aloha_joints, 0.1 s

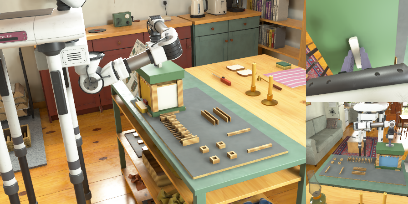R joints 10 106 -80 100 -72 96 -4, 599 336 258, -1 1 -100, 99 13 0, 17. Torso joints 648. Base. Camera 236 -1453 807, 16 91 -39, 98 -21 -7
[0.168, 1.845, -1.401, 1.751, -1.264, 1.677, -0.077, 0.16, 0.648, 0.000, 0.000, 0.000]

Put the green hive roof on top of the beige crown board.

[0.170, 1.841, -1.406, 1.761, -1.269, 1.669, -0.068, 0.07, 0.648, 0.000, 0.000, 0.000]
